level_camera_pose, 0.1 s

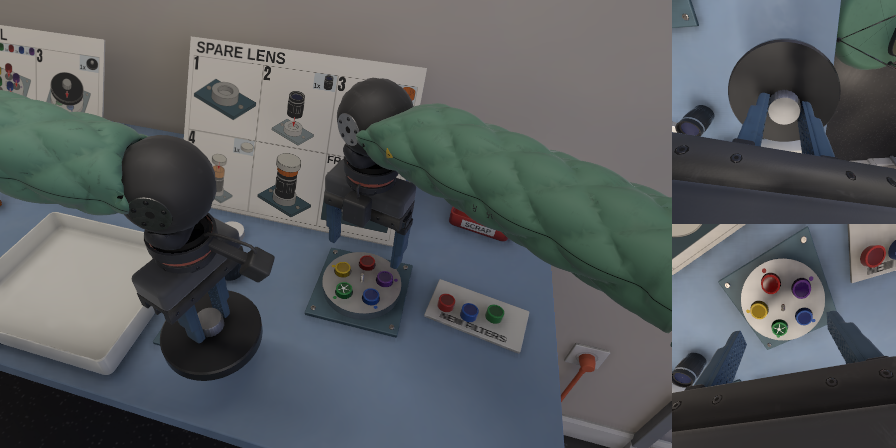R 49 479 463, 0 100 0, 87 0 -50, 90. L -150 469 326, 0 100 0, -54 0 -84, 32. Camera 585, 1 69 73, 100 -1 0
R512620366500600500587500450090 L463617332500600500446500416032

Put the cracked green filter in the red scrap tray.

R511621365500600499570500429050 L463617331500600500446500416023
